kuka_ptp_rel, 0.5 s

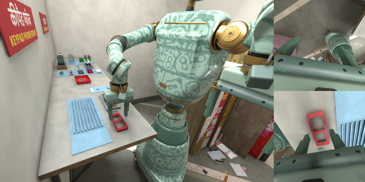R joints 82 -6 -94 65 -132 98 -44, 466 85 38, 0 -1 -100, 100 -5 0, 58. L joints 22 96 -13 123 131 -108 66, 341 427 197, 0 0 -100, 0 -100 0, 110. Torso joints 347. Base. Camera 650 499 373, -49 -76 -43, -86 51 8

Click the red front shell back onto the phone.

R: PTP_REL {A1 -1.27, A2 -0.96, A3 -0.47, A4 -2.05, A5 -0.25, A6 -1.30, A7 -0.23}
L: PTP_REL {A1 0.13, A2 0.09, A3 -0.25, A4 -0.09, A5 -0.06, A6 0.20, A7 -0.23}
